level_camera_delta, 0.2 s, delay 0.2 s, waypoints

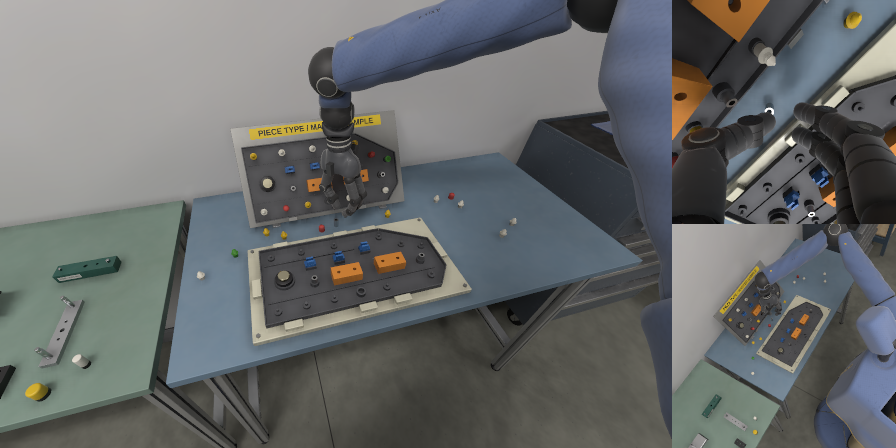R 17 528 637, 6 100 -6, 81 -8 -58, 19, tips 0 -21 177, 15 20 178, -15 20 178. Head -2 43. Camera 595, 0 69 73, 100 0 0

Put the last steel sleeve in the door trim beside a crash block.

R486519510502486500501t500500500i500500500m500500500
